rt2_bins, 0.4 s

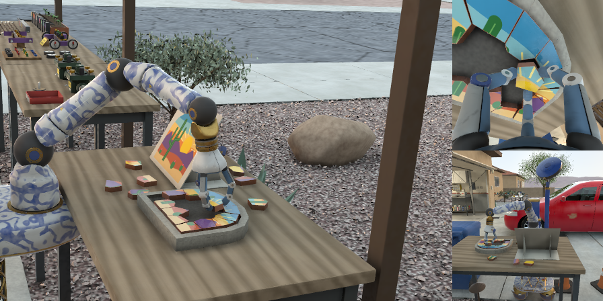R 475 -370 65, 14 -8 -99, 23 -97 11, 39, tips 0 -27 146, 25 14 146, -24 14 146. Base. Camera -161 -1830 709, 40 87 -30, 92 -40 6

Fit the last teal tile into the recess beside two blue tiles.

0 129 128 120 128 128 128 211 128 128 128 128 128 128 128 128 128 128 128 128
